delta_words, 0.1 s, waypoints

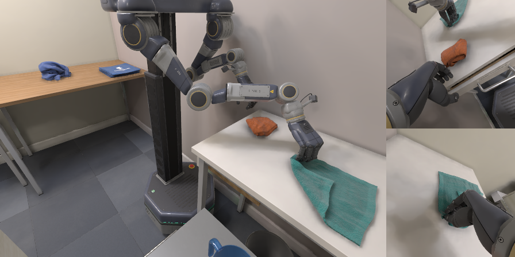R 409 433 500, 16 99 -1, 33 -6 -94, 0, tips 15 38 125, 23 51 126, 4 50 125, -12 47 122, -28 49 110. L 256 392 847, -6 100 6, -67 -8 74, 44, tips 15 -18 124, 21 -78 125, 4 -77 125, -13 -76 122, -28 -78 110. Base. Camera 1313, 1 54 84, 100 -1 0

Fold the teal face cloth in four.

R left 46 up 11 away 13 ccw 10 tipleft 3t502520493i498488495m500497498r500500500l500502500 L right 18 up 18 near 21 tipaway 0 close 12t501493500i500503500m500503500r500501500l500501500 B500500500
